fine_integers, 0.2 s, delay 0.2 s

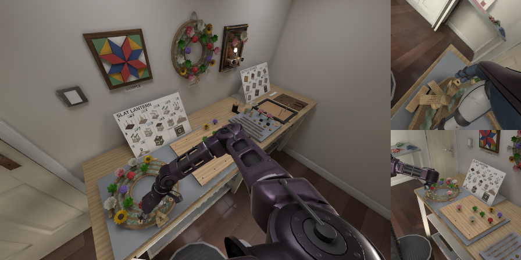R 343 43 84, 0 0 -100, -19 98 0, 81, tips 13 -8 104, 20 89 104, 5 90 105, -8 34 55, -18 33 50. Base. Head -26 44. Camera 125 -39 709, 65 -31 -70, -44 -90 0
34304,4308,8387,-2916,31240,50,8060,1297,-847,10371,2038,8900,10426,502,8982,10526,-801,3385,5537,-1792,3322,4987,0,0,0,-4522,7682

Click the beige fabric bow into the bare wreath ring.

34433,4094,6966,-2929,31239,28,8060,1310,-987,10359,2033,8905,10424,497,9000,10523,-804,3395,5497,-1743,3315,4953,2,14,-4,-4511,7681
